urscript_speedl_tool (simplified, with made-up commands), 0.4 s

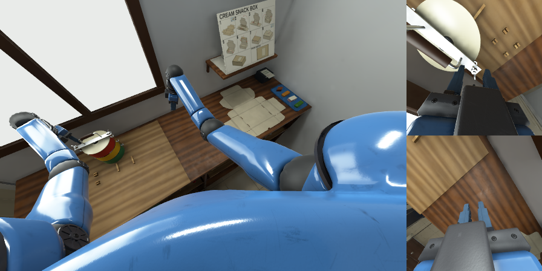R -177 615 548, -21 98 0, -6 -1 100, 20. L -696 658 310, 0 100 0, -44 0 -90, 45. Base. Camera 893, 0 87 49, 100 0 0

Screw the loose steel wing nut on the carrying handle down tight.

right: speedl(in_tool([0.000, 0.000, 0.000, 0.00, 0.00, 0.00]), a=5)
right: rq_move(201)
left: speedl(in_tool([0.000, 0.001, -0.005, 0.00, 0.00, -1.73]), a=5)
left: rq_move(133)
set_base([0.000, 0.000, 0.000])
